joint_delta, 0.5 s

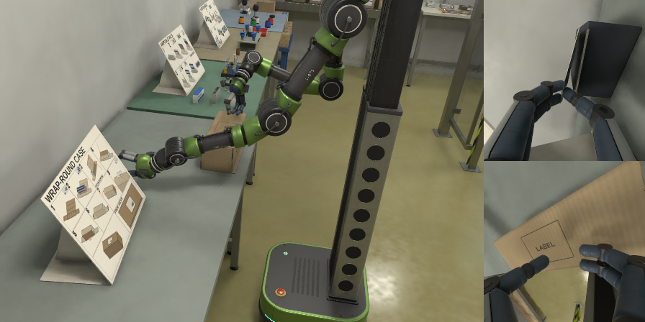R joints -6 -9 118 53 -79 119, 444 -55 146, 12 32 -94, -31 -89 -34, 40, tips 0 -29 129, 12 28 131, -12 28 131. L joints 15 22 52 19 -26 -24, 781 363 95, 100 8 0, 0 0 -100, 0, tips 0 5 145, 12 -7 147, -12 -9 146. Torso joints 740. Base. Camera 163 1673 908, 11 -87 -49, -98 -16 6

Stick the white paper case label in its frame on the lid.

R498500504499499504500t500500500i500500500m500500500 L499497509496495505500t500489495i500507497m500508497 T515 B500500500
